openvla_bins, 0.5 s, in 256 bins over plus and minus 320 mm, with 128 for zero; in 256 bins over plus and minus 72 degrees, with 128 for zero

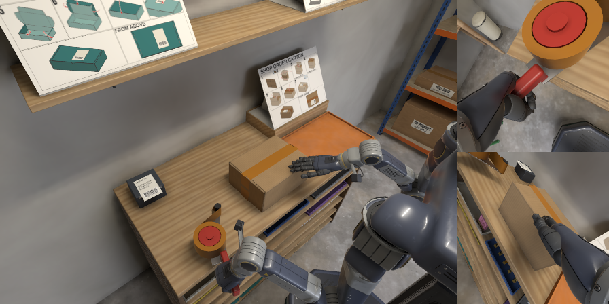R 340 113 1059, -13 67 73, -94 -32 13, 30, tips 56 104 74, 27 143 97, 4 154 102, -18 144 98, -40 124 84. L 25 400 867, 35 55 76, 92 -34 -18, 0, tips 10 -51 114, 19 -34 98, 5 -35 71, -10 -30 68, -18 -28 77. Base. Camera 932, 0 -71 -70

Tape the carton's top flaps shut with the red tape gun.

128 128 128 128 128 128 38 128 128 128 128 128 128 128 128 127 128 128 128 128 128 128 130 128 129 130 126 128 0 128 128 128 128 128 128 128 128 128 128 128 128 128 128 128 128 128 128
